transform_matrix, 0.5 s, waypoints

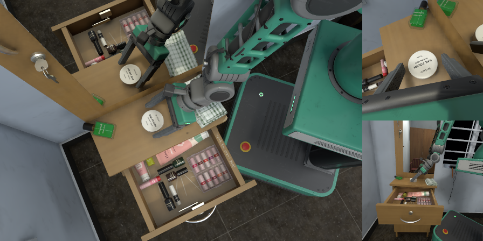R 514 229 700, 55 38 -74, 56 -83 0, 86. Camera 373 386 1550, 7 -21 -98, -94 -33 0
matrix: 0.617 0.560 0.553 0.514 0.414 -0.829 0.377 0.229 0.670 -0.004 -0.743 0.700; gripper: 0.086

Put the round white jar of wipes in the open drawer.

matrix: 0.617 0.559 0.554 0.516 0.414 -0.829 0.377 0.230 0.670 -0.003 -0.742 0.696
